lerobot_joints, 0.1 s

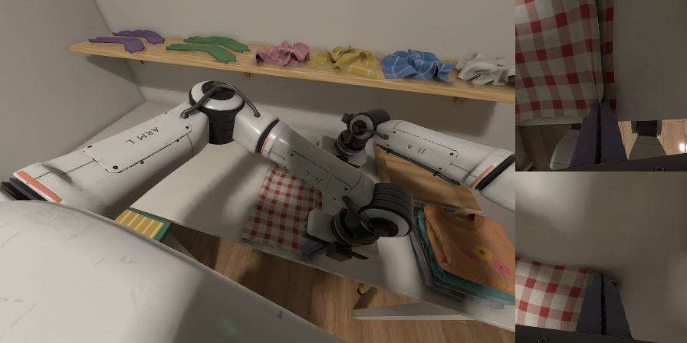R joints 84 12 -97 63 -90 64 -136, 592 -6 803, 15 23 -96, 15 -97 -21, 2. L joints 88 -3 -103 96 -90 89 -74, 319 -34 801, -3 21 -98, 12 -97 -21, 2. Torso joints 313. Base. Head 24 49. Camera 141 31 1279, 60 27 -76, 41 -91 0
{"right_j1.pos": 84.2, "right_j2.pos": 11.6, "right_j3.pos": -97.1, "right_j4.pos": 63.0, "right_j5.pos": -89.7, "right_j6.pos": 64.4, "right_j7.pos": -136.5, "right_grip.pos": 2, "left_j1.pos": 87.6, "left_j2.pos": -3.4, "left_j3.pos": -103.0, "left_j4.pos": 96.0, "left_j5.pos": -90.1, "left_j6.pos": 89.2, "left_j7.pos": -73.6, "left_grip.pos": 2, "t1.pos": 313.3, "forward.pos": 0.0, "left.pos": 0.0, "turn_left.pos": 0.0, "pan.pos": 24.0, "tilt.pos": 49.3}

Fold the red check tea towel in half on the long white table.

{"right_j1.pos": 84.0, "right_j2.pos": 12.6, "right_j3.pos": -97.1, "right_j4.pos": 63.5, "right_j5.pos": -89.7, "right_j6.pos": 64.2, "right_j7.pos": -136.9, "right_grip.pos": 22, "left_j1.pos": 87.5, "left_j2.pos": -4.4, "left_j3.pos": -103.0, "left_j4.pos": 94.6, "left_j5.pos": -90.0, "left_j6.pos": 89.2, "left_j7.pos": -73.9, "left_grip.pos": 22, "t1.pos": 313.3, "forward.pos": 0.0, "left.pos": 0.0, "turn_left.pos": 0.0, "pan.pos": 23.9, "tilt.pos": 49.3}
